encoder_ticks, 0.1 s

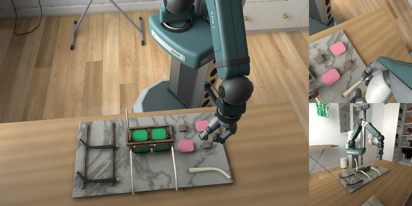R joints -64 31 99 44 -95, 320 449 126, 60 -13 -79, -72 34 -61, 12, tips 17 28 106, 18 67 108, 6 43 75. Torso joints 534. Base. Camera 675 635 846, -36 -46 -81, -79 62 0
1323,2402,3171,2546,961,12,17,28,106,18,67,108,6,43,75,534,0,0,2048

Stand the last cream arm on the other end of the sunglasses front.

1323,2402,3172,2545,961,13,17,27,106,18,67,107,6,44,74,534,7,0,2068
